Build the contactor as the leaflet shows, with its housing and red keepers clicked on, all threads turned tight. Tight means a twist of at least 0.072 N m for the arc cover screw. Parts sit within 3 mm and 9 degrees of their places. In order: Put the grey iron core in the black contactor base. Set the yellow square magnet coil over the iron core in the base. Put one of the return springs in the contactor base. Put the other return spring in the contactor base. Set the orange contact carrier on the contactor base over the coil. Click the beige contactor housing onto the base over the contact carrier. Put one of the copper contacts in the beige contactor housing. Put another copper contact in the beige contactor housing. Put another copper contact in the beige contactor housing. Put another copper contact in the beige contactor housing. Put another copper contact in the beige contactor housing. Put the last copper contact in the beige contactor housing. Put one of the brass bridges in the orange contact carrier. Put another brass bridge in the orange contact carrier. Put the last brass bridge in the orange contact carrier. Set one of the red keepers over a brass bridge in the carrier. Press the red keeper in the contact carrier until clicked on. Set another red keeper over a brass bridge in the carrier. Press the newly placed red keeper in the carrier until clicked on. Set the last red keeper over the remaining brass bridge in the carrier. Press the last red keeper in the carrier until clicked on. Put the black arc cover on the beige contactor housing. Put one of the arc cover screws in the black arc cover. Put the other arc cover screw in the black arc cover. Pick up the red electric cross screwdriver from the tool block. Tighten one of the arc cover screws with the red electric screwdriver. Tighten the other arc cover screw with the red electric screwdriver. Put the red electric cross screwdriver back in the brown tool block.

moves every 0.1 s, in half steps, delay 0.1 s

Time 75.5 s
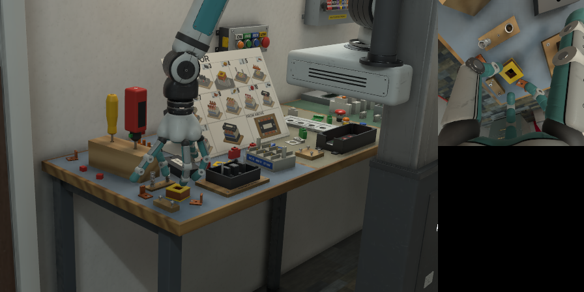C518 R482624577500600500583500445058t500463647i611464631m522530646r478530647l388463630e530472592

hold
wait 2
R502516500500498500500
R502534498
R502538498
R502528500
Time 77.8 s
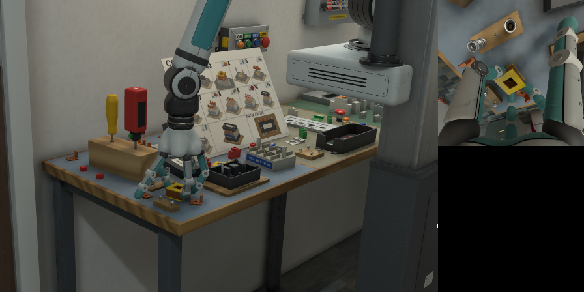C518 R483632576500600500584500446042t500471646i604466637m516524645r484524646l394465635e526478591

Ri496501503l506502505
Ri497501502l506502504
Rr505488494l503501502
R502494500
R502488500m495489495l503501502
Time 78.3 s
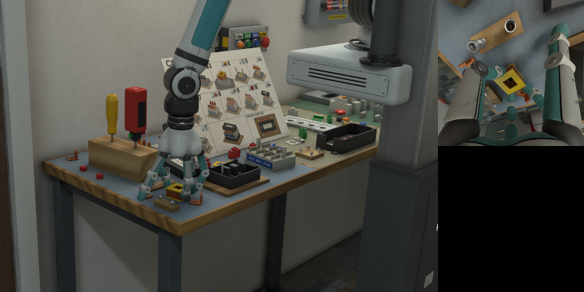C518 R482632576500600500584500446042t500471646i597468642m516524646r484524646l401468640e526478591

R502480500
R502472502
R505454512
R509434527500502500500
R515430553500506500500
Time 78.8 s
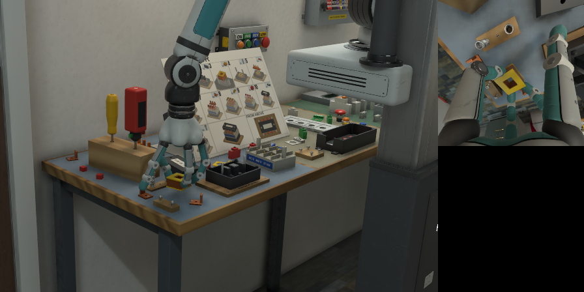C518 R483624578500600500584500446042t500471646i596468642m516524645r484524646l404469642e529473592

R524446580500508500500
R528464598500510500500m496489495r504488495
R528474604500512500500
R530478606500512500500
R530478606502510500500
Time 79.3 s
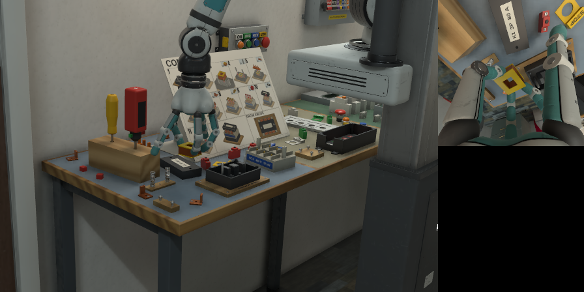C518 R490612604499600499578500438042t500471646i596468642m516524645r483523646l404469642e538460609

R530478604502510500500
R530480602502510500500
R527482590502510500500
R521484570502508500500m497488496r504488495
R514488543
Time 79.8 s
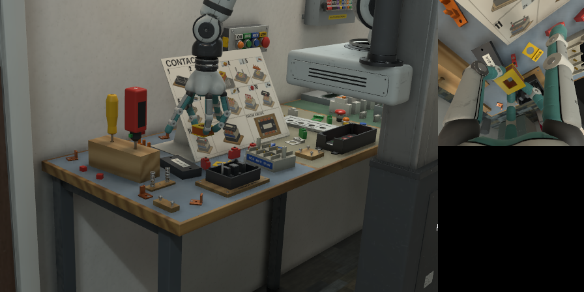C518 R496608627499600500573501432042t500471646i596468642m516524645r483523646l404469642e544455621

R508494517
hold
hold
hold
B495503500
